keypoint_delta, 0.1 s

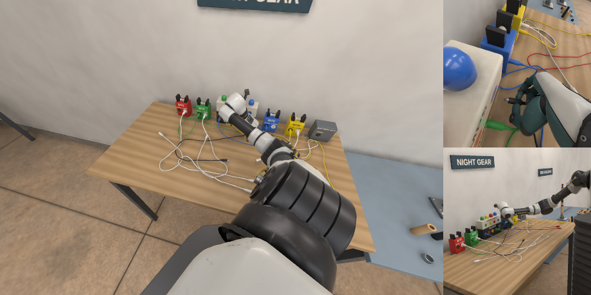R 156 594 644, -6 92 38, 90 22 -39, 2, tips 18 35 105, 19 57 108, 7 45 62, -10 43 56, -22 42 51. Base. Head -51 49. Camera 627, 1 76 65, 100 -1 0

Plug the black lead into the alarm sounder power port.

R501500503504501497496499500t500503498i500495497m500500500r500500499l500500500 B500500500
